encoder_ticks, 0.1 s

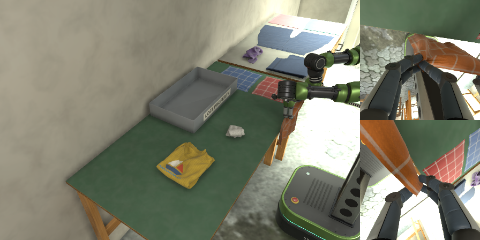R joints -55 -7 102 12 -106 82, 295 7 137, 35 -32 -88, 84 -30 44, 0, tips 0 -4 146, 12 4 148, -12 4 147. L joints 25 -19 109 49 -110 81, 295 214 138, -10 -21 -97, 11 -97 20, 0, tips 0 6 145, 12 -5 147, -12 -4 147. Torso joints 807. Base. Camera 50 1399 1004, 49 -61 -62, -80 -60 -4
1427,1973,3206,2182,837,2983,0,0,-4,146,12,4,148,-12,4,147,2338,1828,3285,2603,800,2974,0,0,6,145,12,-5,147,-12,-4,147,807,0,0,2048

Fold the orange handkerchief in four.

1423,1987,3161,2177,839,2966,0,0,11,138,12,-9,141,-12,-8,142,2331,1836,3250,2592,817,2967,0,0,-8,139,12,8,141,-12,7,142,807,0,0,2048
